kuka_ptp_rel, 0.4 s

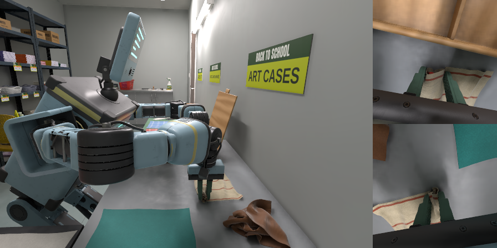R joints 138 44 -105 100 100 -80 -41, 542 -217 17, 0 6 -100, -100 -10 -1, 16. L joints 126 13 -88 88 91 -90 -9, 525 3 16, 0 -3 -100, 99 10 0, 36. Torso joints 274. Base. Camera 495 -791 398, -3 97 -23, 100 3 2

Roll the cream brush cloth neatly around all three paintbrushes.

R: GRIP(7.6)
L: GRIP(16.0)
